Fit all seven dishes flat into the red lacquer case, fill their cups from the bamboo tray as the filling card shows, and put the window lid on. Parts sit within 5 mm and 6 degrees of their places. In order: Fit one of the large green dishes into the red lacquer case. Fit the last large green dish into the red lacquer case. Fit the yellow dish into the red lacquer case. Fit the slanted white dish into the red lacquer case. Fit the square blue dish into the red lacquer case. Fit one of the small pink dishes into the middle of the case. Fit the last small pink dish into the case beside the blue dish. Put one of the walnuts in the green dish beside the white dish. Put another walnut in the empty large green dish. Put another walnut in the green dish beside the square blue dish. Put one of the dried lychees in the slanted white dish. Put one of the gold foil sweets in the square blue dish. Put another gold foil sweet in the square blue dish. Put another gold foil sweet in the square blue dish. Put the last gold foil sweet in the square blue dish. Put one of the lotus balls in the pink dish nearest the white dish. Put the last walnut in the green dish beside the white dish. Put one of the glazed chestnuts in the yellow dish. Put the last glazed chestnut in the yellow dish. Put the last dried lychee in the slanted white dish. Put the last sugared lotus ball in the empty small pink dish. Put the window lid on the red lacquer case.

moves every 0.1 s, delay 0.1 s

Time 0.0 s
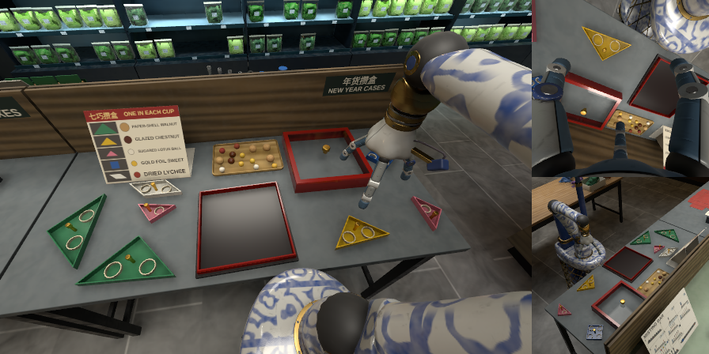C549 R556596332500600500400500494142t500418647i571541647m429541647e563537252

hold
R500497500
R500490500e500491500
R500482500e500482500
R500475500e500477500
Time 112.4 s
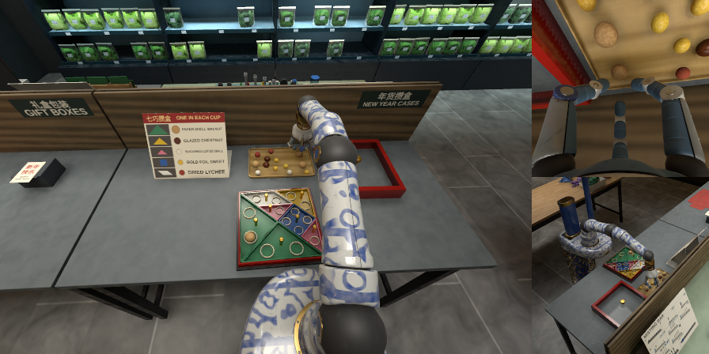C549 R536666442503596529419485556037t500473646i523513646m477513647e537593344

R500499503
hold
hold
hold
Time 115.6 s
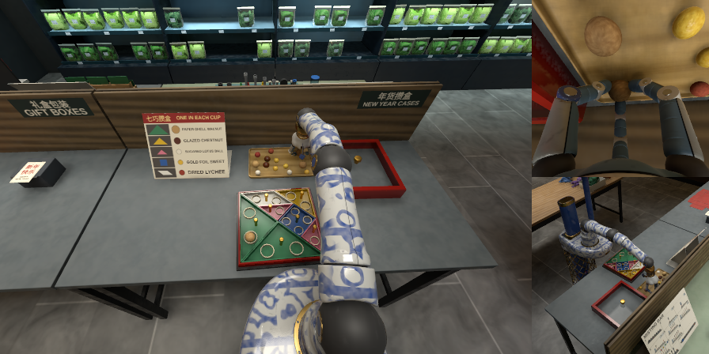C549 R536676443503595531418485555028t500477646i519511646m482511646e537596345

R497464478500509500500
R495476459499517500500
R493487443499523500500
R493496436499526501500
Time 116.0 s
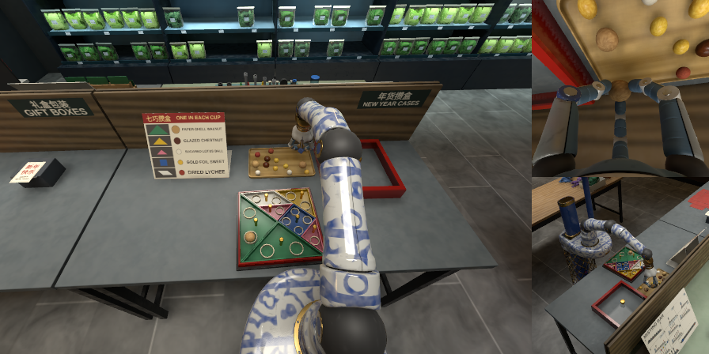C549 R535663432508595530428485568028t500477646i519511646m482510646e534572335

R493500434498527501500
R492501433498528501500
R492501434498528500500
R492501435498528500500
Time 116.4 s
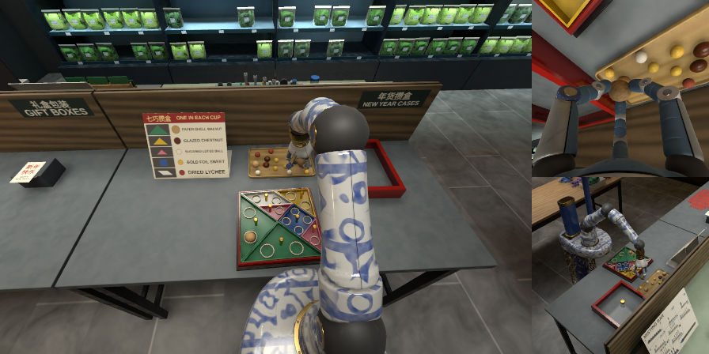C549 R532663405517595525459484590028t500477646i519511646m482510646e524555321

R492501434498529501500
R492501434498528501500
R492501433498528501500
R493501434498528501500
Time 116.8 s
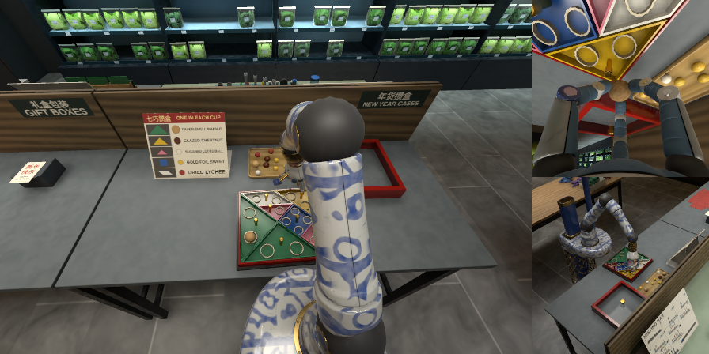C549 R529664377524596516497485599028t500477646i519511646m482510646e516546307

R493501434498529501500
R492501435498528500500
R492501434499528500500t500508496m509493495
R492502434499528501500
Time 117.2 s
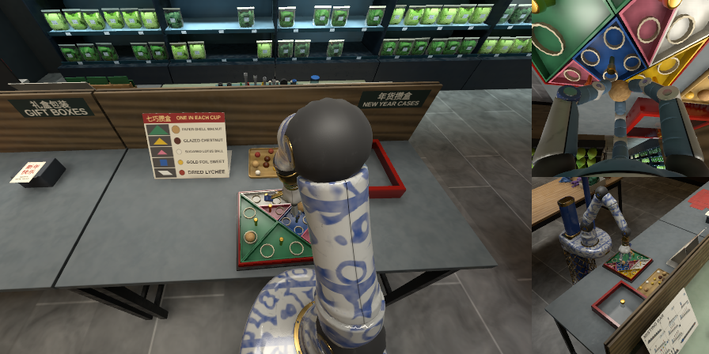C549 R526664349527596505536486592028t500477646i519511646m482510646e513539294

R494510442499525501500
R495519453498520501500
R497523471498513500500
R499522487499506500500
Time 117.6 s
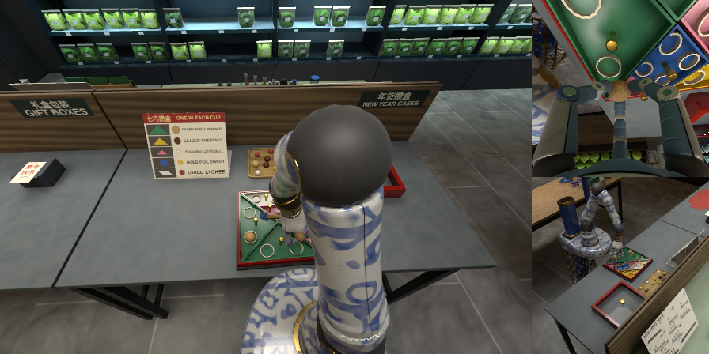C549 R523669327526597496563487576028t500477645i519511646m481510646e511539290

R500513497
R500505500
R500500500
hold
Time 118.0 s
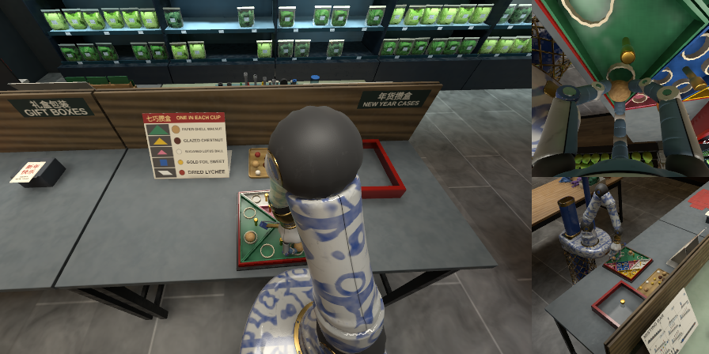C549 R523674325526597495565487575028t500477645i519511646m481510646e509540293

hold
R499501500
R498502501
R498503501500501501500
R498504501
